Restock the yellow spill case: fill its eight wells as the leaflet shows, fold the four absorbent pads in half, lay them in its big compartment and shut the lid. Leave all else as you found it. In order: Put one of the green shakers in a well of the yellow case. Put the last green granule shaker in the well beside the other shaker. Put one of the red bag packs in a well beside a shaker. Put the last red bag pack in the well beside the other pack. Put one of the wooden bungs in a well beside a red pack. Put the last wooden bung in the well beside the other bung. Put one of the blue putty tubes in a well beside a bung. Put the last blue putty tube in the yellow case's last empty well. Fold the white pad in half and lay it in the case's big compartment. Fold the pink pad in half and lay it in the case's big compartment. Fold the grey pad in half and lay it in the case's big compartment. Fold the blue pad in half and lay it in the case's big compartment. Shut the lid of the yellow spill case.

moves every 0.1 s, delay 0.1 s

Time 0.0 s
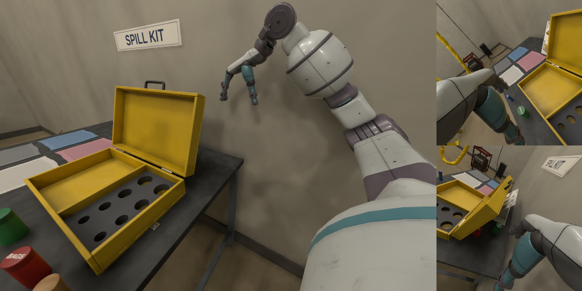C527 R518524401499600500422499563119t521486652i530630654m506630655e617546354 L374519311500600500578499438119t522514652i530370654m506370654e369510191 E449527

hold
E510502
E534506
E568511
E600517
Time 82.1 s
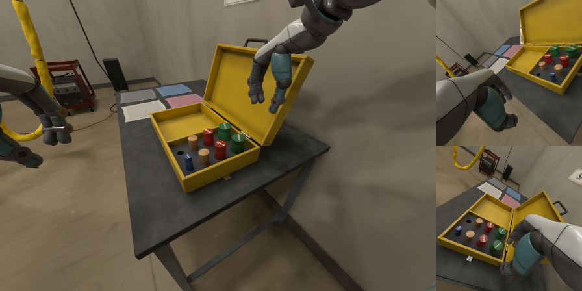C538 R530536345500600500461500592049t522523653i530592654m506593655e649481281 L425540300500600500513500401040t522472653i530412654m506412654e341527209 E478538

B508523495
B508526494
B509528494
B510530493
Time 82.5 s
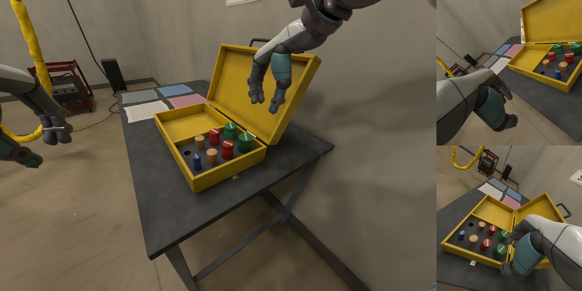C538 R530536345500600500461500592049t522523653i530592654m506593655e649481281 L425540300500600500513500401040t522472653i530412654m506412654e341527209 E478538

B511532493
B511534492
B511536492
B512537492
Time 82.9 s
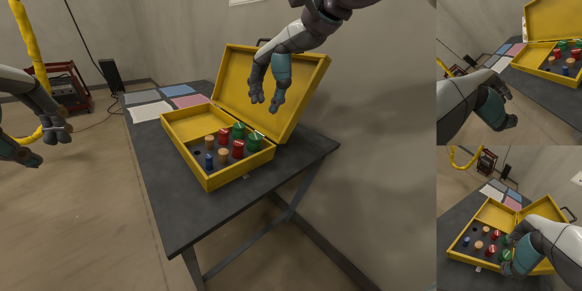C538 R530536345500600500461500592049t522523653i530592654m506593655e649481281 L425540300500600500513500401040t522472653i530412654m506412654e341527209 E478538

B513538492
B513539492
B513540491
B513541491
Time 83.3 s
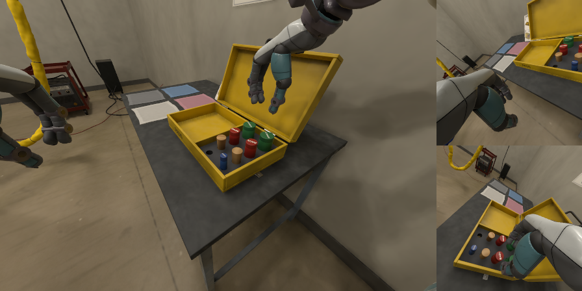C538 R530536345500600500461500592049t522523653i530592654m506593655e649481281 L425540300500600500513500401040t522472653i530412654m506412654e341527209 E478538

B513541491
B514542491
B514542491
B514541491
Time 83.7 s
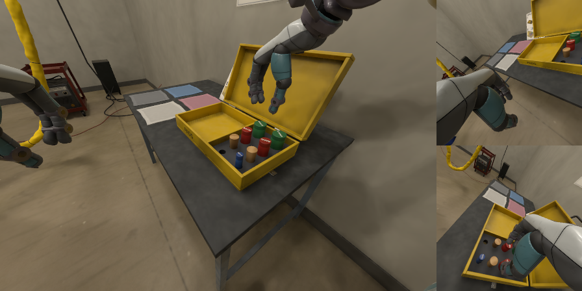C538 R530536345500600500461500592049t522523653i530592654m506593655e649481281 L425540300500600501513500401040t522472653i530412654m506412654e341527209 E478538

B513540491
B513540491
B512539491
B512538492
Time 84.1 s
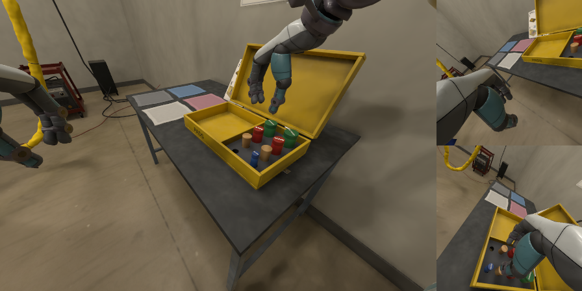C538 R530536345500600500461500592049t522523653i530592654m506593655e649481281 L425540300500600500513500401040t522472653i530412654m506412654e341527209 E478538

B512536492
B512535492
B511533492
B510532493
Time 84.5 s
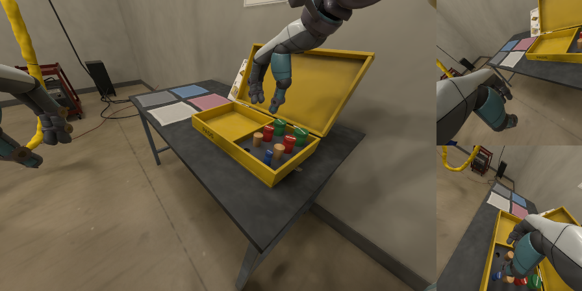C538 R530536345500600500461500592049t522523653i530592654m506593655e650481281 L425540300501600501513500401040t522472653i530412654m506412654e341527209 E478538

B509529494
B509527494
B508525495
B507523495
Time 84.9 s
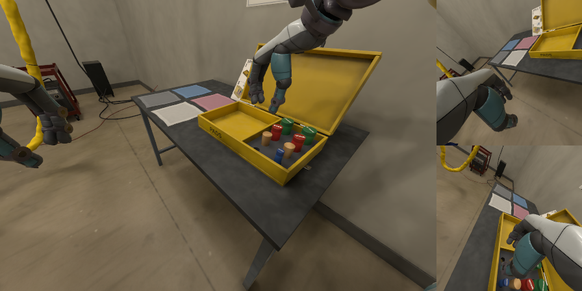C538 R530536345500600500461500592049t522523653i530592654m506593655e650481281 L425540300501600501513500401040t522472653i530412654m506412654e341527209 E478538

B506520496
B506517496
B505514497
B504511497
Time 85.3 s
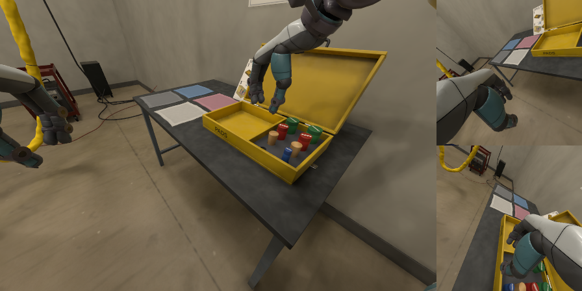C538 R530536345500600500461500592049t522523653i530592654m506593655e650481281 L425540300501600501513500401040t522472653i530412654m506412654e341527209 E478538

B503508498
B501505499
hold
hold
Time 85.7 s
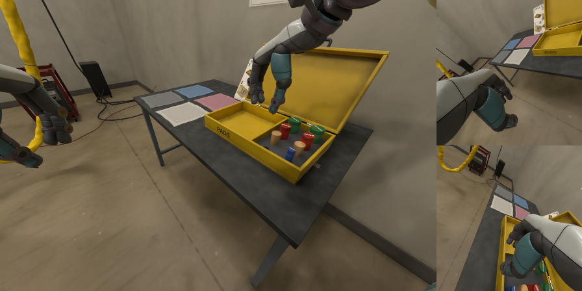C538 R530536345500600500461500592049t522523653i530592654m506593655e650481281 L425540300501600500513500401040t522472653i530412654m506412654e341527209 E478538

hold
hold
hold
hold
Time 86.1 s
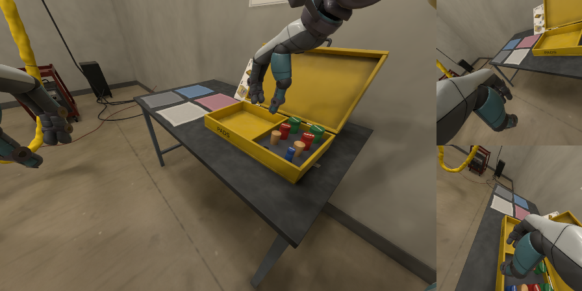C538 R530536345500600500461500592049t522523653i530592654m506593655e649481281 L425540300500600500513500401040t522472653i530412654m506412654e341527209 E478538

hold
hold
hold
B501501499
B502502498
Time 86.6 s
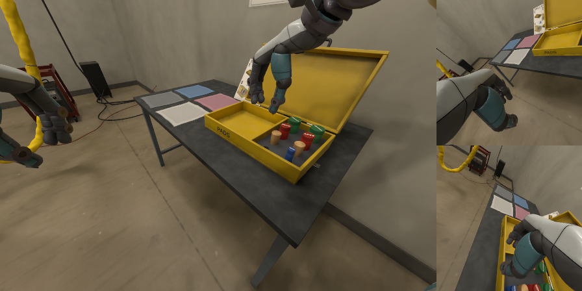C538 R530536345500600500461500592049t522523653i530592654m506593655e649481281 L425540300500600500513500401040t522472653i530412654m506412654e341527209 E478538

B504504496
B506507494
B507509492
B509511491
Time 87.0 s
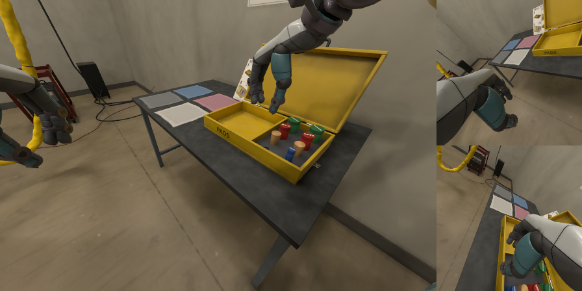C538 R530536345500600500461500592049t522523653i530592654m506593655e649481281 L425540300500600501513500401040t522472653i530412654m506412654e341527208 E478538

B511512489
B513514487
B514516485
B515518484
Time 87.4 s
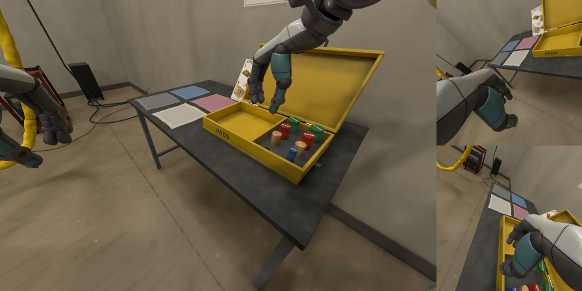C538 R530536345500600500461500592049t522523653i530592654m506593655e650481281 L425540300500600501513500401040t522472653i530412654m506412654e342527208 E478538

B517519482
B519521481
B521523479
B522525477
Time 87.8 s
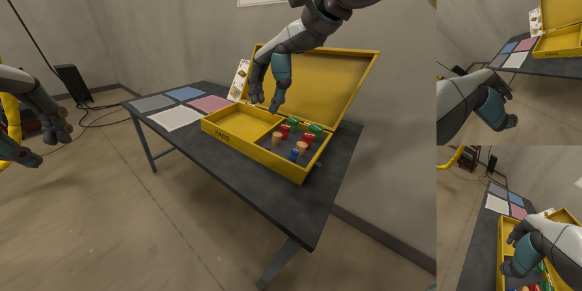C538 R530536345500600500461500592049t522523653i530592654m506593655e650481282 L425540300500600501513501401040t522472653i530412654m506412654e342527208 E478538

B523526476
B524527475
B526529473
B528530472
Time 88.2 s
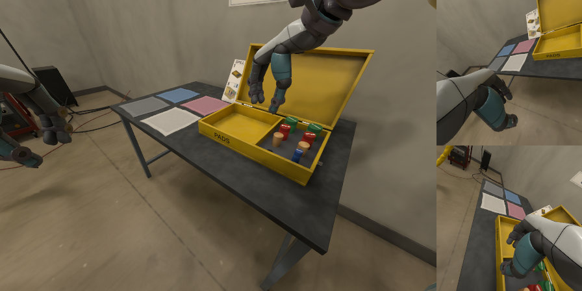C538 R530536345500600500461500592049t522523653i530592654m506593655e650481282 L425540300500600501513500401040t522472653i530412654m506412654e343527207 E478538

B529532471
B530533470
B531534468
B531535467
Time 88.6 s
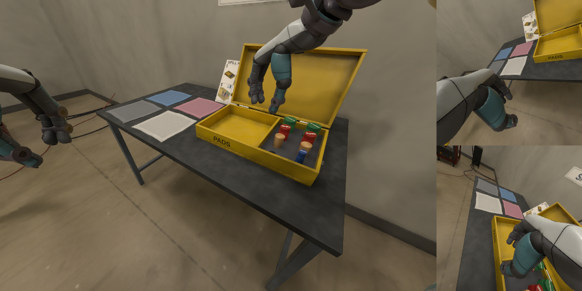C538 R530536345500600500461500592049t522523653i530592654m506593655e651481282 L425540300500600500513500401040t522472653i530412654m506412654e343527206 E478538

B532536466
B534537466
B535537465
B535538464
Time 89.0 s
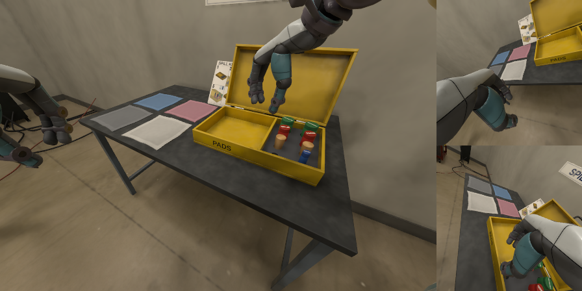C538 R530536345500600500461500592049t522523653i530592654m506593655e651482282 L425540300500600501513500401040t522472653i530412654m506412654e343527206 E478538

B536539464
B536540463
B537540463
B537541462
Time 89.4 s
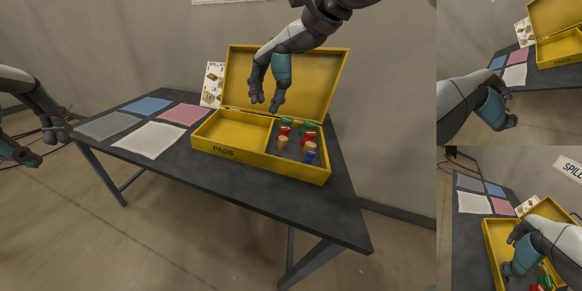C538 R530536345500600500461500592049t522523653i530592654m506593655e651481282 L425540300500600500513500401040t522472653i530412654m506412654e343527206 E478538

B538541462
B538541461
B538541462
B538541462
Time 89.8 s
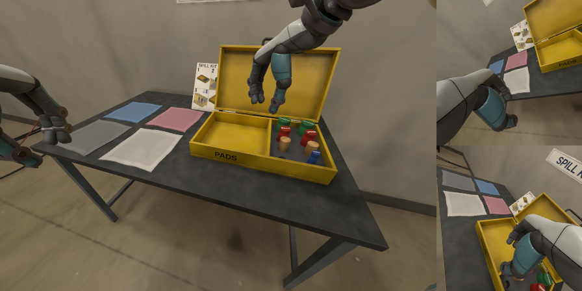C538 R530536345500600500461500592049t522523653i530592654m506593655e651481282 L425540300500600500513500401040t522472653i530412654m506412654e344527206 E478538

B538541462
B538541461
B537541461
B537541462
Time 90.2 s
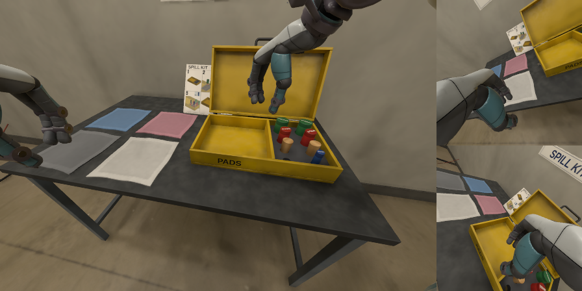C538 R530536345500600500461500592049t522523653i530592654m506593655e651481282 L425540300500600500513500401040t522472653i530412654m506412654e344527206 E478538

B537540463
B537540463
B536539463
B535539464
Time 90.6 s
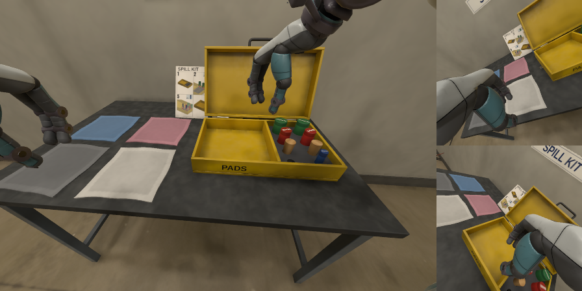C538 R530536345500600500461500592049t522523653i530592654m506593655e651481282 L425540300500600500513500401040t522472653i530412654m506412654e344527206 E478538

B534538465
B534537466
B533536467
B532535467
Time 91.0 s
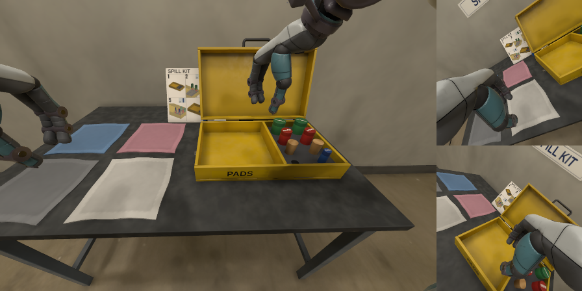C538 R530536345500600500461500592049t522523653i530592654m506593655e651481282 L425540300500600501513500401040t522472653i530412654m506412654e343527206 E478538

B531534468
B530533469
B528532471
B527530472
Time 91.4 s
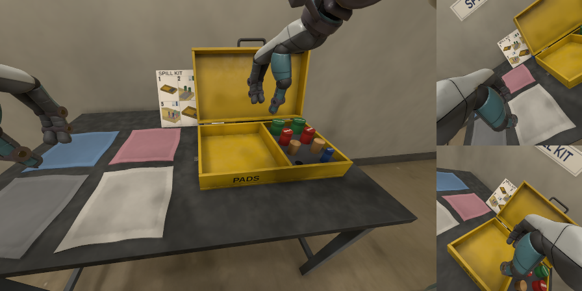C538 R530536345500600500461500592049t522523653i530592654m506593655e651481282 L425540300500600500513500401040t522472653i530412654m506412654e343527207 E478538

B526529473
B525528474
B524526476
B522524478
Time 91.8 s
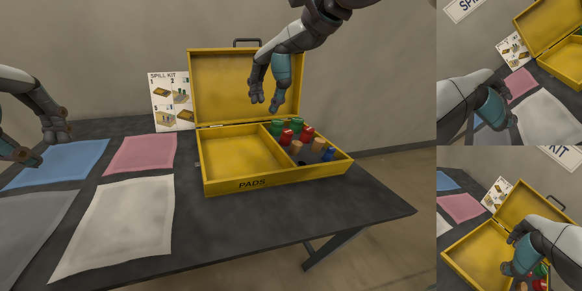C538 R530536345500600500461500592049t522523653i530592654m506593655e650481282 L425540300500600500513500401040t522472653i530412654m506412654e343527207 E478538

B520523479
B519522480
B518520482
B516518484
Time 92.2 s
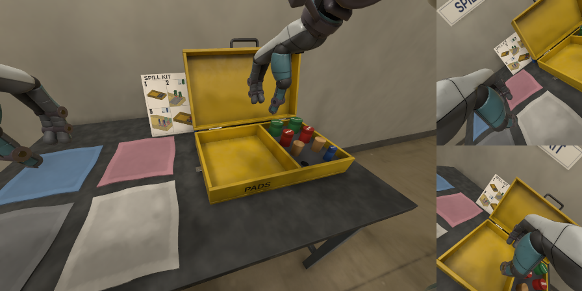C538 R530536345500600500461500592049t522523653i530592654m506593655e650481282 L425540300500600500513500401040t522472653i530412654m506412654e342527208 E478538

B514516485
B512514487
B511512488
B509511490
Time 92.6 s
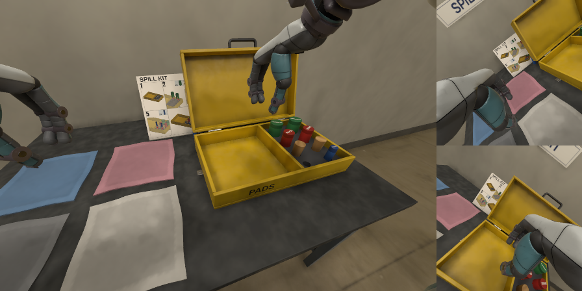C538 R530536345500600500461500592049t522523653i530592654m506593655e650481281 L425540300501600500513500401040t522472653i530412654m506412654e342527208 E478538

B508509492
B506507494
B504504496
B502502498
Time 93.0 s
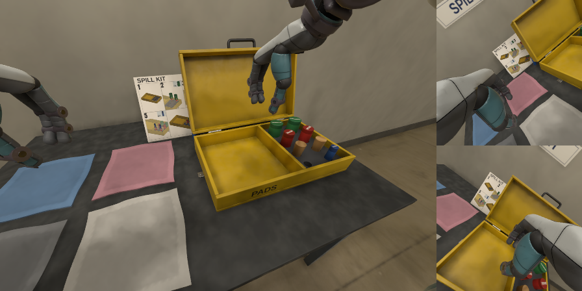C538 R530536345500600500461500592049t522523653i530592654m506593655e650481281 L425540300501600500513500401040t522472653i530412654m506412654e342527209 E478538

hold
hold
hold
hold
E505502
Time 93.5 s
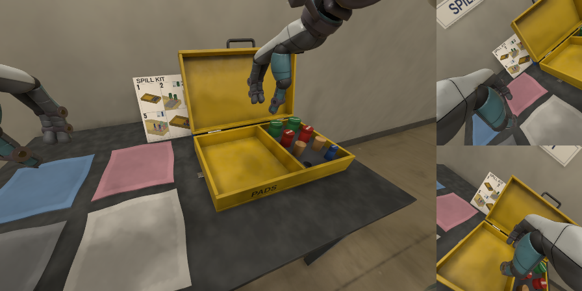C538 R530536345500600500461500592049t522523653i530592654m506593655e649481281 L425540300500600500513500401040t522472653i530412654m506412654e341527209 E478538

E525508
E554517
E577525
E581526
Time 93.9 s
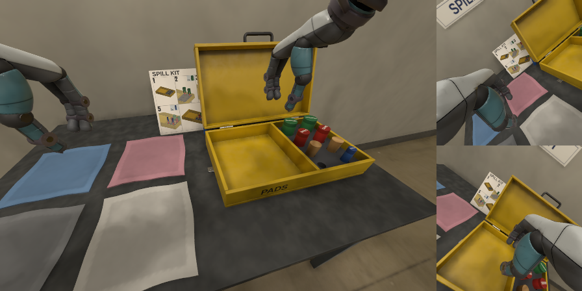C540 R544535341500600500472500596049t522523653i530592654m506593655e655480263 L434539309501600500501500400040t522472653i530412654m506412654e340526229 E485540

E562520
hold
hold
hold
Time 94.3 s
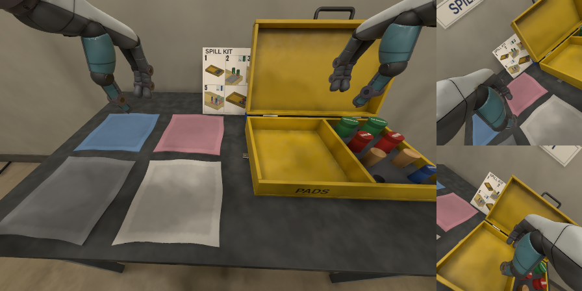C544 R571533328500600500497500600049t522523653i530592654m506593655e658479224 L456537324501600500476500403040t522472653i530412654m506412654e345524270 E500545

hold
hold
hold
L503501506499502499500
L506502514499504499500
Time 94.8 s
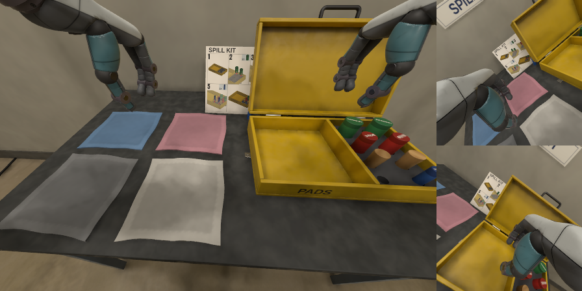C545 R572533327500600500498500600049t522523653i530592654m506593655e658479223 L457537325501600500475500403040t522472653i530412654m506412654e346524272 E500545

L512504525498508498500
L516505534497511496500
L518506539497512495500
L518506540497513495500e514510520
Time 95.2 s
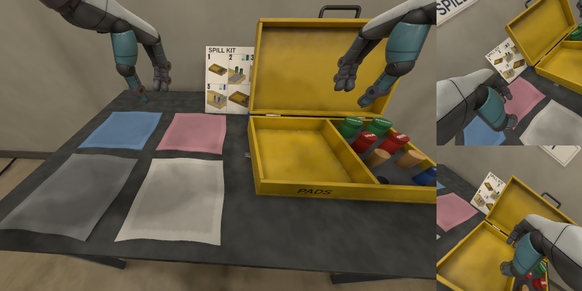C545 R572533327500600500498500600049t522523653i530592654m506593655e658479223 L463539336504600496463498407040t522472653i530412654m506412654e349527277 E500545

L519506540497513495500e515510521
L519505541498513495500e517510522
L519506541498513495500
L519506540497512495500
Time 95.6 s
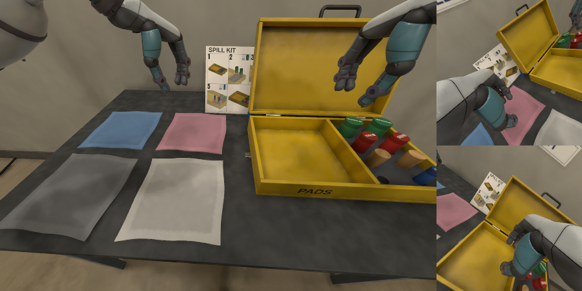C545 R572533327500600500498500600049t522523653i530592654m506593655e658479223 L471541353510599490446497416040t522472653i530412654m506412654e356531287 E500545

L519507540497512495500
L519506540498513495500
L519506540498513495500
L519505540497512495500e532506526
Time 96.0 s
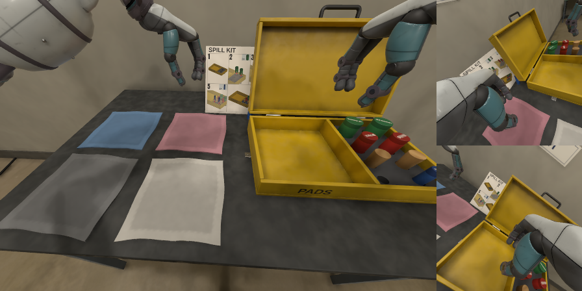C545 R572533327500600500498500600049t522523653i530592654m506593655e658478223 L479544369514598483431497428040t522472653i530412654m506412654e367536298 E500545

L519506540497512496500
L520506540498512496500
L520509538497512496500
L521510537497511496500
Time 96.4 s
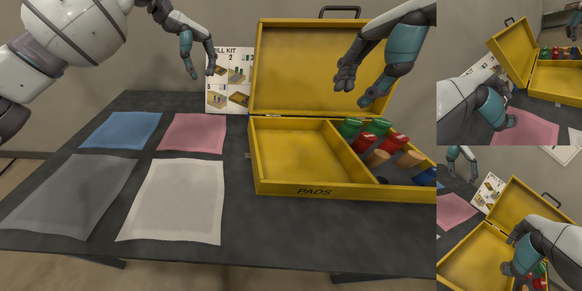C545 R572533327500600500498500600049t522523653i530592654m506593655e658479223 L487546386516596476419499442040t522472653i530412654m506412654e382539310 E500545

L521512534496510497500
L522513532496509498500e547497522
L522514532496509498500e550493521
L522514531496509498500
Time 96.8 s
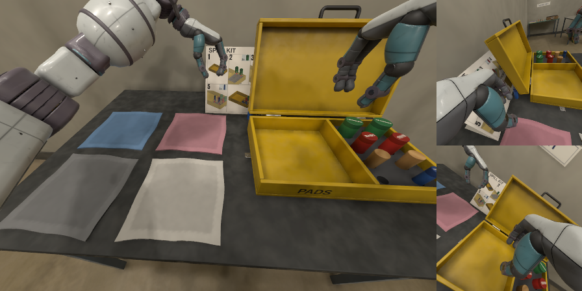C545 R572533327500600500498500600049t522523653i530592654m506593655e658478223 L495551400516593467411499455040t522472653i530412654m506412654e401540320 E500545

L521514530496509498500
L521513528496508498500
L522513523497507499500
L524512517498506500500
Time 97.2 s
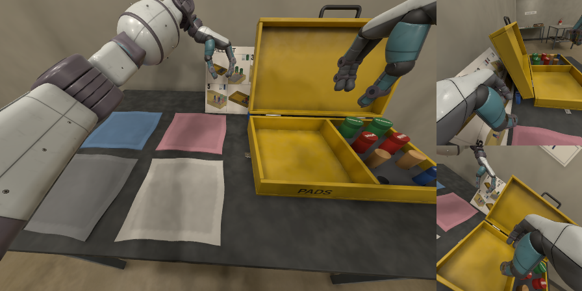C545 R572533327500600500498500600049t522523653i530592654m506593655e658478223 L504557411516589458406501466040t522472653i530412654m506412654e426536327 E500545

L525510510499504501500
L526510505499502501500
L525510502500502501500
L522509500
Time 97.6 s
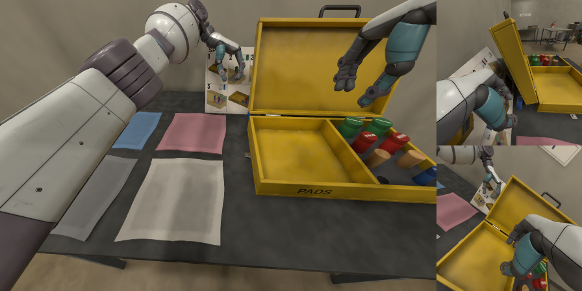C545 R572533327500600500498500600049t522523653i530592654m506593655e658478223 L514561415514588455404501471040t522472653i530412654m506412654e451530329 E500545

L514505500
L504502500500500500500
hold
hold
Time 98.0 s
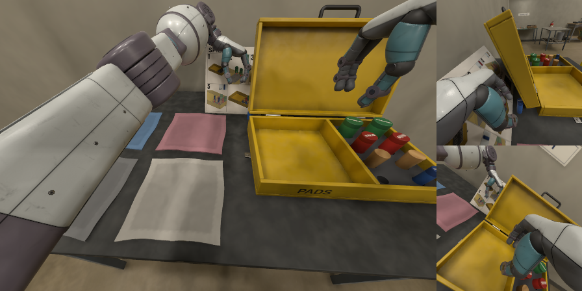C545 R572533327500600500498500600049t522523653i530592654m506593655e658479223 L519563415513588455404500472040t522472653i530412654m506412654e461528328 E500545

Lt500499500i500501500m500501500
L502501500t500498500
L503503500t500494499i500503499m500502499
L503505499t499500500i500501500m500499500
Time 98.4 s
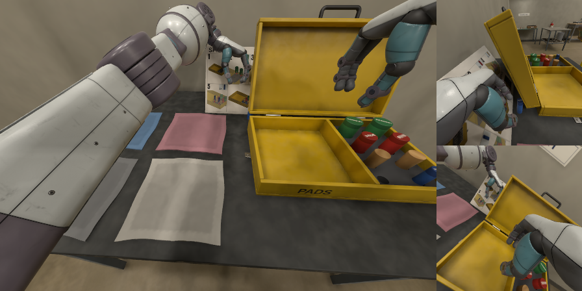C545 R572533327500600500498500600049t522523653i530592654m506593655e658479223 L519564415513588455404500472038t522471653i530413654m506413654e461528328 E500545

L503505498500499500500t500501500m501500500
L502505499m500500501
L502505499t500501500
L504505498
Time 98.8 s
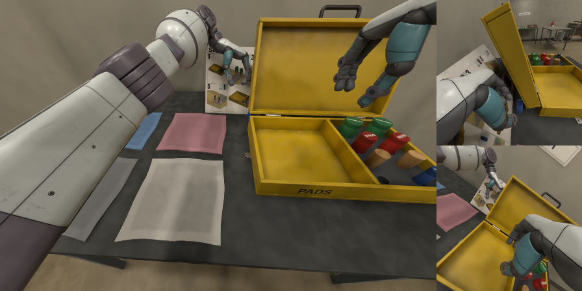C545 R572533327500600500498500600049t522523653i530592654m506593655e659479223 L521566414514588455404500472037t521471653i530413654m506413655e457532329 E500545

L503505499e492504500
L502505499500499500500e492502502
L502505499
L504504499
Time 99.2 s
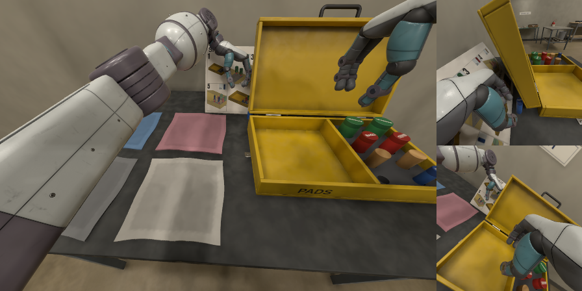C545 R572533327500600500498500600049t522523653i530592654m506593655e658479222 L522568414513588455404500471037t521471653i530413654m506413655e454533329 E500545

L503505499
L504505499
L503505498500499500500
L503505498
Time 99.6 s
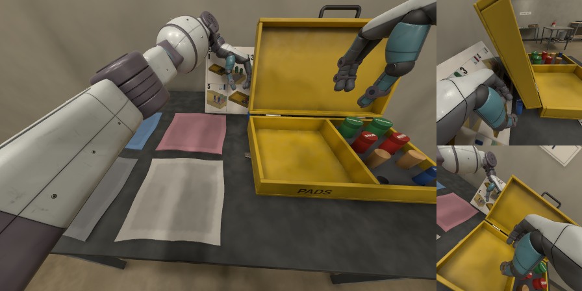C545 R572533327500600500498500600049t522523653i530592654m506593655e658479223 L523570413514588455404500471037t521471653i530413654m506413655e454535329 E500545

L502505499
L503504499
L504504499
L504504499
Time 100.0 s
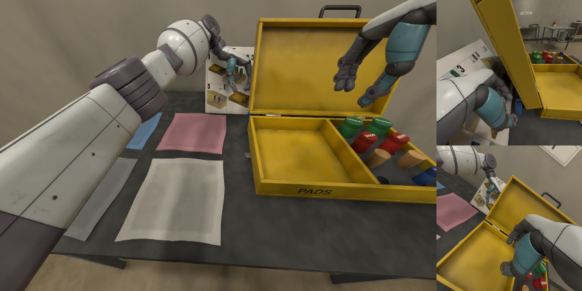C545 R572533327500600500498500600049t522523653i530592654m506593655e658479223 L525572413514588455405500470037t521471653i530413654m506413655e452537329 E500545

L504504499
L504504498
L505503498
L505503499
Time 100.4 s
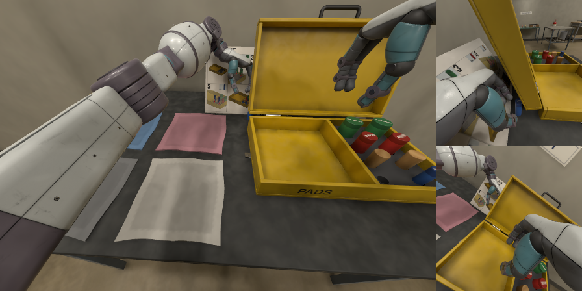C545 R572533327500600500498500600049t522523653i530592654m506593655e658479223 L526574412514588455405500470037t521471653i530413654m506413655e452538329 E500545

L506503499
L505503499
L505502499
L505502499501500500500
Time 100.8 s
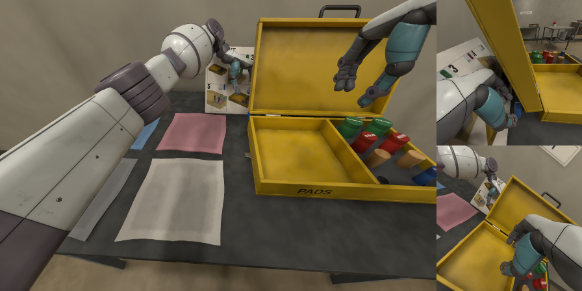C545 R572533327500600500498500600049t522523653i530592654m506593655e658479223 L529575412514588455405500470037t521471653i530413654m506413655e453539329 E500545

L506502499
L505502499
L506501499
L506502498
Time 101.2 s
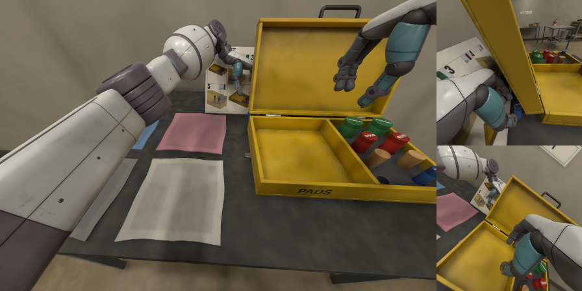C545 R572533327500600500498500600049t522523653i530592654m506593655e658479223 L531576411514588456405500470037t521471653i530413654m506413655e453540329 E500545

L506502498
L505502499
L505501499500501500500
L506502498
